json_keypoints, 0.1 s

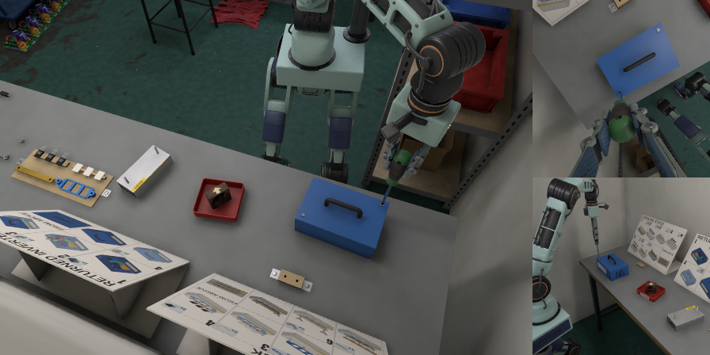R 520 228 245, 0 1 -100, -47 -89 -1, 30. Base. Camera 976 63 875, -52 -14 -84, -18 98 -5
{"arm": {"points": [519.6, 227.0, 364.8, 531.8, 250.3, 245.0, 508.3, 205.7, 244.5]}, "base": [0.0, 0.0, 0.000]}

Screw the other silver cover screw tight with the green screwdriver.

{"arm": {"points": [521.6, 228.4, 361.8, 530.0, 235.1, 241.8, 513.2, 224.1, 241.7]}, "base": [-0.1, -0.2, 0.000]}
